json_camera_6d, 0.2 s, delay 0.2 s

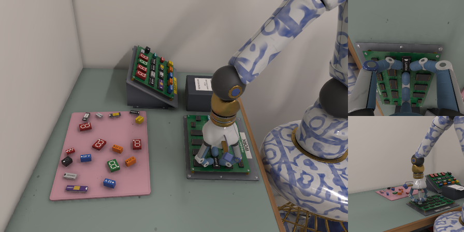R 113 121 763, -1 76 65, -88 -31 35, 19, tips 0 -16 135, 14 10 131, -17 10 133. Base. Camera 594, 6 -77 -63
{"arm": {"position": [0.113, 0.121, 0.763], "rotation": [-0.469, 0.565, -0.678, -0.883, -0.312, 0.351], "gripper": 0.019, "thumb": [0.000, -0.016, 0.135], "index": [0.014, 0.010, 0.131], "middle": [-0.017, 0.010, 0.133]}, "base": [0.000, 0.000, 0.000]}

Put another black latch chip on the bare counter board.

{"arm": {"position": [0.113, 0.116, 0.759], "rotation": [-0.470, 0.565, -0.678, -0.883, -0.313, 0.351], "gripper": 0.026, "thumb": [0.000, -0.020, 0.134], "index": [0.016, 0.011, 0.131], "middle": [-0.020, 0.012, 0.133]}, "base": [0.000, 0.000, 0.000]}
